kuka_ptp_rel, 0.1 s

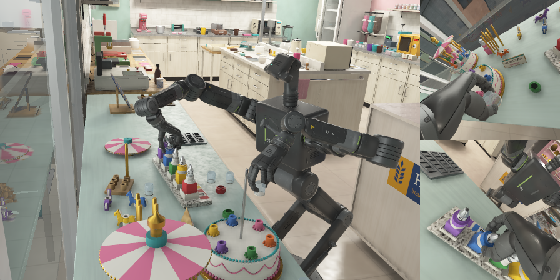R joints 121 18 -127 53 146 -114 -145, 514 -197 109, 0 0 -100, -99 12 0, 32, tips 15 23 124, 24 69 125, 7 70 125, -10 40 63, -21 40 57. L joints 135 70 -107 113 82 -77 47, 485 331 163, 0 0 -100, -100 -6 0, 26, tips 15 -26 124, 23 -67 125, 7 -68 124, -10 -43 56, -22 -41 51. Torso joints 216. Base. Camera 1279 1147 724, -55 -76 -35, -82 57 5

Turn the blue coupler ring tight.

R: PTP_REL {A1 0.07, A2 4.10, A3 2.07, A4 3.36, A5 1.40, A6 5.86, A7 11.20}
R: GRIP(16.7)
R: SET_thumb({thumb_x -0.3, thumb_y -1.4, thumb_z 0.8})
R: SET_ring({ring_x 0.0, ring_y 0.0, ring_z -0.9})
R: SET_little({little_x 0.1, little_y 1.0, little_z -0.8})
L: PTP_REL {A1 -0.02, A2 0.08, A3 -0.01, A4 -0.02, A5 0.00, A6 0.04, A7 -0.08}
L: GRIP(11.5)
